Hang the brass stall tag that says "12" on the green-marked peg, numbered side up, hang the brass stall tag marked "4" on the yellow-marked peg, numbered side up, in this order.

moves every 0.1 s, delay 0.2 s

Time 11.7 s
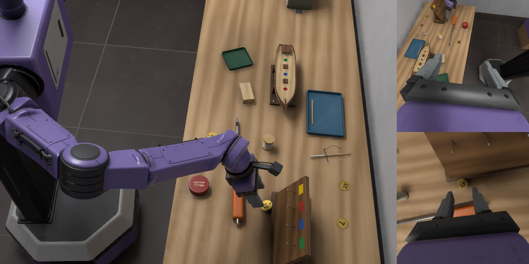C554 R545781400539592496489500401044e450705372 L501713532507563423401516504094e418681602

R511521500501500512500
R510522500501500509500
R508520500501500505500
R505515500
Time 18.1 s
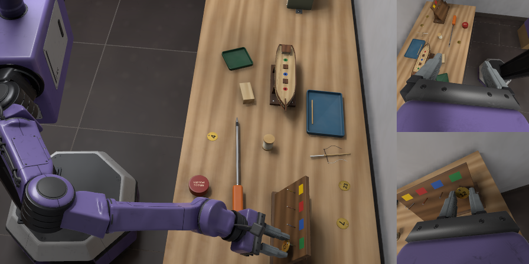C554 R557772362584553492479518404031e434712358 L501713532507563423401516504094e418681602

hold
R502501499
hold
R499499500
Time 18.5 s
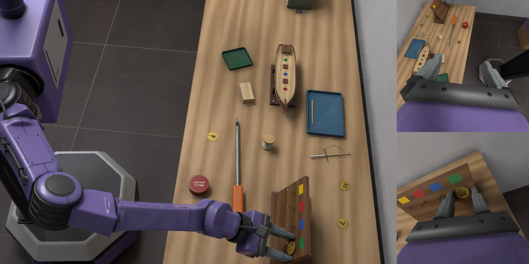C554 R560774362584553492479518404041e436713359 L501713532507563423401516504094e418681602

R492495501
R484490502
R474484503
R467481504
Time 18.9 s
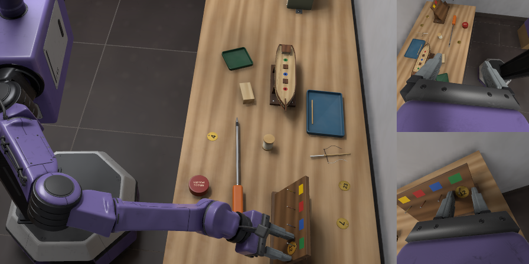C554 R557772362584553492479518404041e433712358 L501714532507563423401516504094e418681602

R464480511499499503500
R466482518497498506503
R473487525495496512500
R479492527493494516500
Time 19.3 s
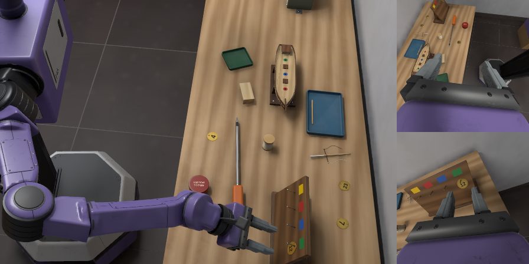C554 R544765366582556492480515403044e421712352 L501713532507563423401516504094e418681602

R484495530491492520500
R485496533491492521500e515486507
R485496535491492521500e519486509
R484497537491492520500
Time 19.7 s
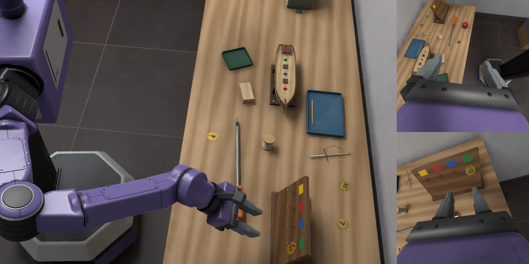C554 R539763375570570492485503401044e422709353 L501714532507563423401516504094e418681602

R483497541491490518500
R482497546491488515500
R481497554493484511500
R480499560494481507500
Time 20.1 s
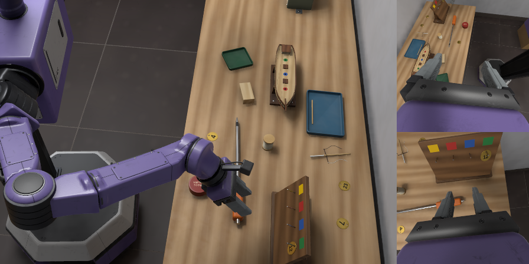C554 R533762389555583490498490401044e429703357 L501713532507563423401516504094e418681602

R479500564495479505500
R478500565495478503500e514491511
R478501565496478503500e516493512
R478502564496478503500
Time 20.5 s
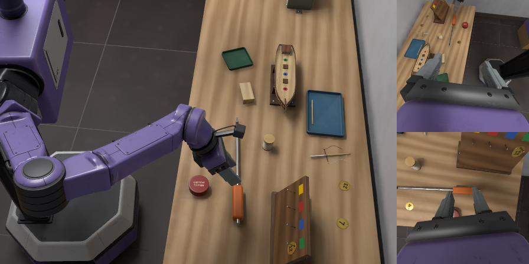C554 R524761414550586497526482405044e434698361 L501714532507563423401516504094e418681602

R479502564497479503500
R479503564497479502500
R479505563498479501500e522492522
R481509559497479501500e523496523
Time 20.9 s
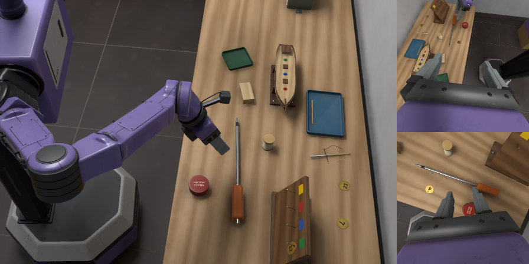C554 R518762434547588505547480414044e441695367 L501713532507563423401516504094e418681602

R484516550498483503500
R489523538497488507500
R494533523497493511500
R498539512497497513500
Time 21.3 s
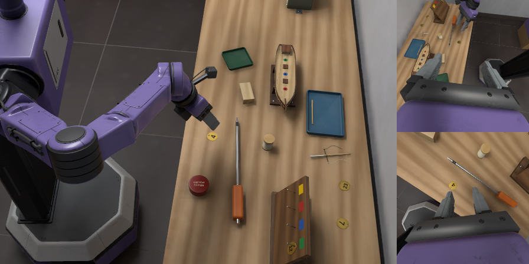C554 R511768453541591511566479428044e449693376 L501713532507563423401516504094e418681602

R500536504498499511500
R500528500498500508500e512513510
R500515499
R500507499499500502500
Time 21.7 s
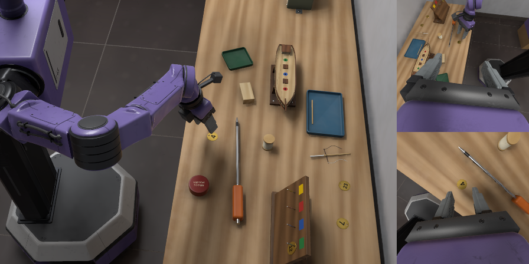C554 R511781455528596509570486430044e456697383 L501713532507563423401516504094e418681602

hold
R500500500
hold
hold
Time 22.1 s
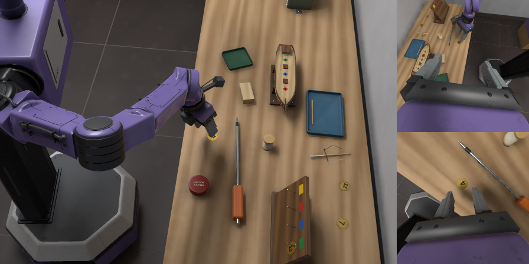C554 R511781455527596508570486430044e457698383 L501714532507563423401516504094e418681602

R502502501499500503500
R505506503498500506494
R509512505497500511500
R511516507496500515500
R512517508495500517500
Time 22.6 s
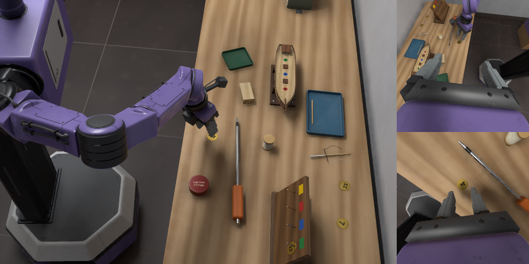C554 R513783456521598506571489430038e459699387 L501713532507563423401516504094e418681602

R510517508495500516500
R507517505497500511500
R504517503498500506500
R502514501
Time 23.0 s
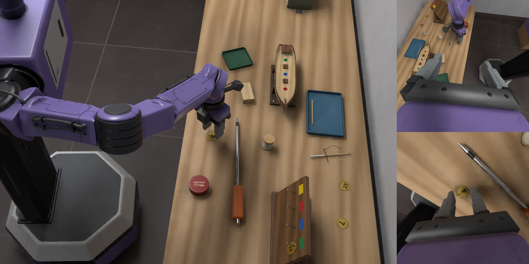C554 R517790459501600501572500431038e465704398 L501714532507563423401516504094e418681602

R501510500
R500506500
hold
R500501500
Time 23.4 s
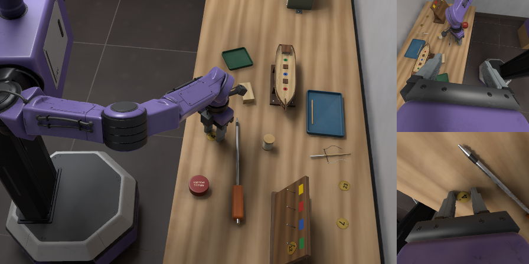C554 R517794459500600500572500431038e466707400 L501713532507563423401516504094e418681602

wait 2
R500501500500500500497
hold
R500501500500500500497
hold
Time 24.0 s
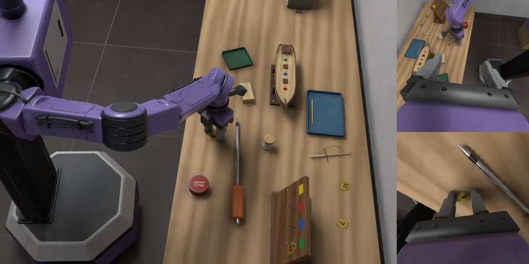C554 R517794459500600500572500431035e466707400 L501713532507563423401516504094e418681602

R500501500500500500497
hold
hold
R500501500500500500496
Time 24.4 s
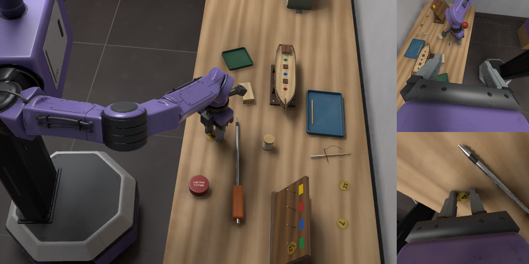C554 R517794459500600500572500431031e466707400 L501713532507563423401516504094e418681602

R500501500500500500509
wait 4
R500500499503500498506
R500499499505500495500
R500498499510501491500
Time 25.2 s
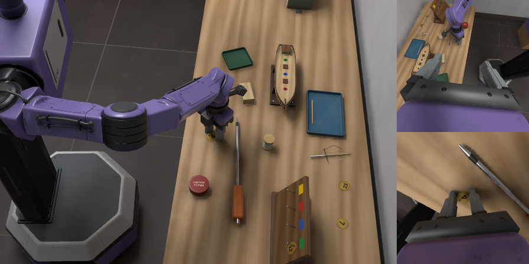C554 R517794459500600500572500431032e466707400 L501713532507563423401516504094e418681602

R500498500513501488500e487502467
R500497499515500486500
R499497500515500485500
R499497500513500488500
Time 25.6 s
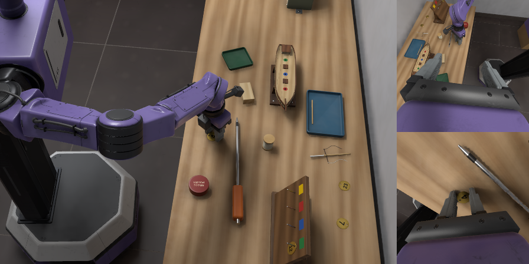C554 R517793459511599512572500430031e462707390 L501713532507563422401516504094e418681602

R499497500510500491500
R500491500
R499484500502501498500
R498478499501505499500
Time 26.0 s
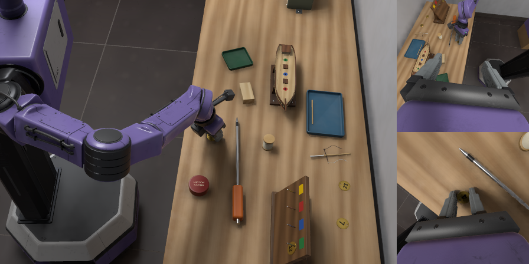C554 R517792459525593527572500430031e458708381 L501713532507563423401516504094e418681602

R496477498501511499500e494488495
R495474497501517498500e492484494
R494471496502520498500
R494469494502522498500
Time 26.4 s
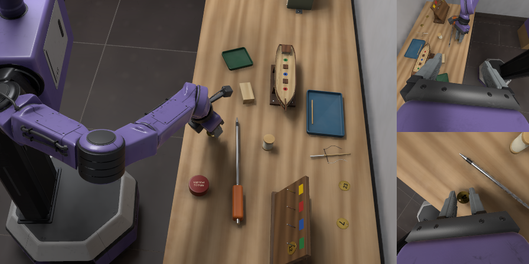C554 R516785458529592526566500425031e455703379 L501714532507563422401516504094e418681602

R495470492502522499500
R498473489502522498500
R501476486503522498500
R505480482504522497500e489491491
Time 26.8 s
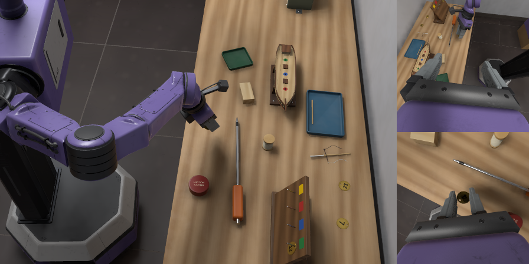C554 R514774456537591519544501410031e452696378 L501713532507563422401516504094e418681602

R508482479506522497500
R511485475507522496500
R513488472507521496500
R514490471507521496500
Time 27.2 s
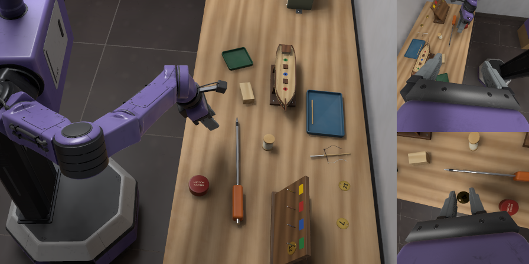C554 R516767450545588513518506402031e448693374 L501713532507563422401516504094e418681602

R515491471507521496500
R516492470507521496500
R515494469507521496500e491505490
R516495468508521496500e490507488
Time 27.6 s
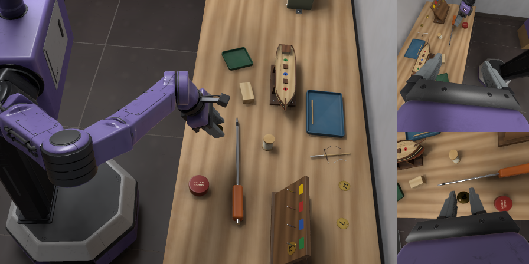C554 R521763439552585509492515401031e443693370 L501713532507563423401516504094e418681602

R516496467509521495500e490508488
R517497466509520495500e490507489
R517498466509520495500e491508490
R516499467509520494500
